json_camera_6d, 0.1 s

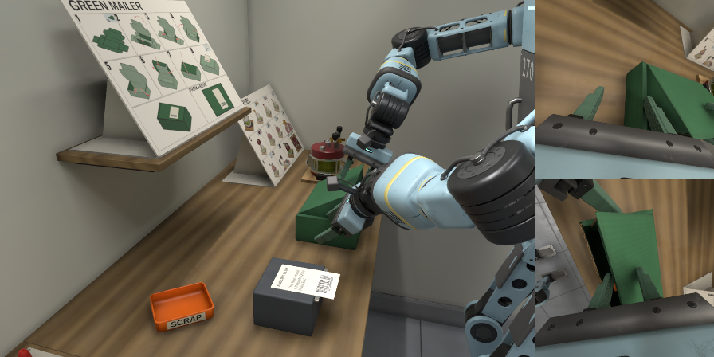R 209 17 1042, -37 85 38, -87 -45 17, 41. L 136 111 948, -49 46 74, 43 -61 66, 71. Base. Camera 1286, -2 -93 -38
{"right": {"position": [0.209, 0.017, 1.042], "rotation": [-0.313, 0.269, -0.911, -0.875, -0.455, 0.166], "gripper": 0.041}, "left": {"position": [0.136, 0.111, 0.948], "rotation": [-0.760, -0.642, -0.101, 0.431, -0.615, 0.660], "gripper": 0.071}, "base": [0.000, 0.000, 0.000]}

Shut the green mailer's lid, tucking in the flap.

{"right": {"position": [0.214, 0.038, 1.049], "rotation": [-0.313, 0.268, -0.911, -0.873, -0.460, 0.165], "gripper": 0.054}, "left": {"position": [0.137, 0.117, 0.949], "rotation": [-0.762, -0.642, -0.085, 0.431, -0.600, 0.674], "gripper": 0.070}, "base": [0.000, 0.000, 0.000]}
